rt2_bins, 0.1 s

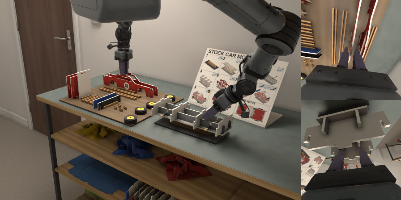R 403 17 93, -26 59 -76, -92 -40 0, 46. L 310 655 117, -1 0 -100, 92 40 -1, 18. Base. Camera -360 -893 610, 44 82 -37, 88 -47 0

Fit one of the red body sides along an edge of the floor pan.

0 128 128 128 128 128 128 129 128 128 122 128 128 128 205 128 128 128
